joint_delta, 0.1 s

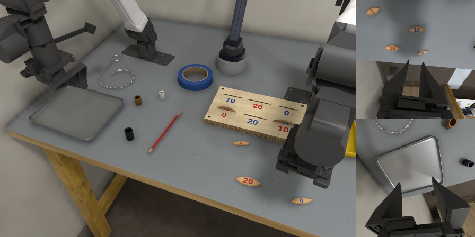R joints 1 26 74 82 90 3, 397 -295 115, -3 -1 -100, 5 100 -1, 75. L joints 0 20 84 74 89 0, 390 294 108, 5 -3 -100, 1 100 -2, 31. Camera 793 268 568, -61 -38 -70, -49 87 -5

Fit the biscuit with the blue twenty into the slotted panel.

L509436588454476426492
